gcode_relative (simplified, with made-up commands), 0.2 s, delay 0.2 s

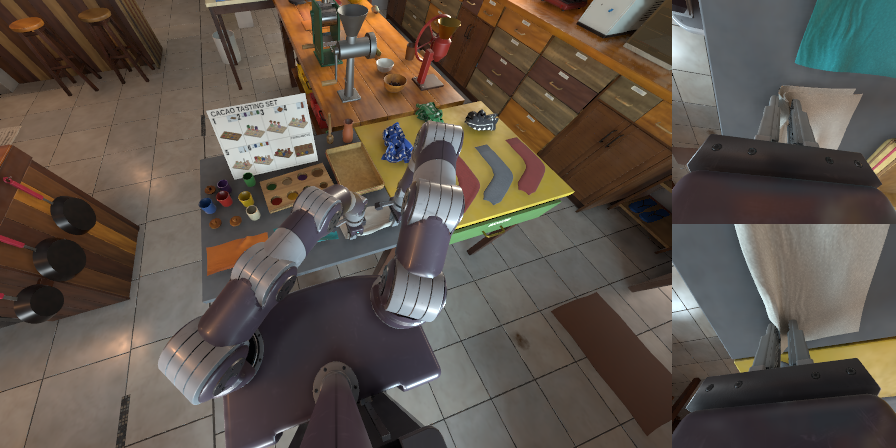R 389 -398 16, 0 -1 -100, 100 0 0, 16. L 383 -207 16, 0 -1 -100, 100 0 0, 16. Base. Camera 6 -23 845, 47 -14 -87, -30 -96 0

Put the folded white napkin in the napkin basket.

T2 G91 G1 X0.3 Y0.3 Z0.0
